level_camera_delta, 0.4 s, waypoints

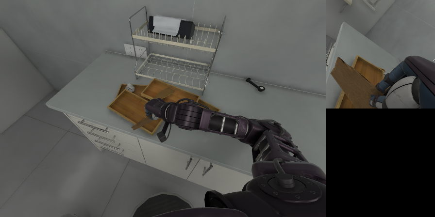R -49 436 300, -22 95 22, -68 -31 67, 0, tips 13 34 104, 17 44 106, 2 40 105, -10 37 102, -23 40 92. Base. Head -16 52. Camera 1378, 0 79 61, 100 0 0

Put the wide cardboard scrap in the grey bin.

R501500500t500528485i499479490m502491495r500500499l500501500 B501503509
